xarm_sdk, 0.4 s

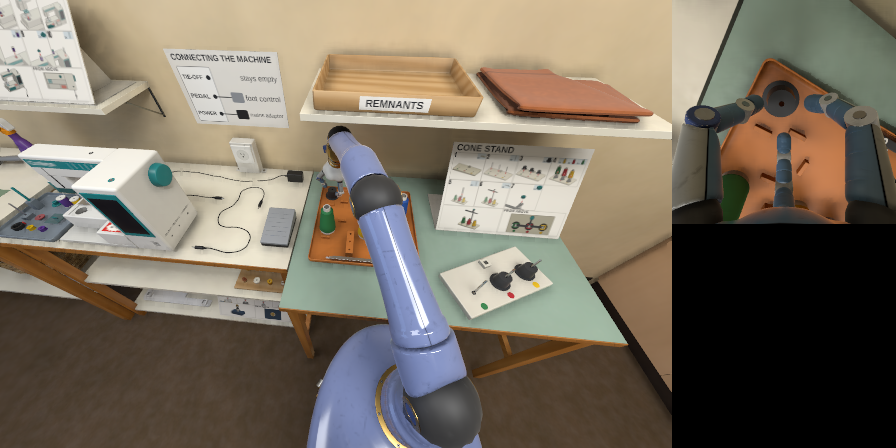R 711 247 865, 28 11 -95, 3 -99 -10, 50, tips 0 -33 147, 28 16 147, -29 17 147. Base. Camera 17 160 1469, 64 7 -77, 11 -99 0
arm.set_servo_cartesian([711.2, 246.5, 865.1, -173.8, -16.3, 0.2])
arm.set_gripper_position(300)
arm.move_thumb(0.0, -32.8, 146.6)
arm.move_index(28.4, 16.3, 146.6)
arm.move_middle(-29.1, 16.9, 146.9)
base.move(0.0, 0.0, 0.0)

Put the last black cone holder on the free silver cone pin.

arm.set_servo_cartesian([717.1, 251.2, 836.9, -173.8, -16.4, 0.2])
arm.set_gripper_position(298)
arm.move_thumb(0.0, -32.3, 146.5)
arm.move_index(27.8, 16.2, 146.5)
arm.move_middle(-29.2, 16.8, 146.8)
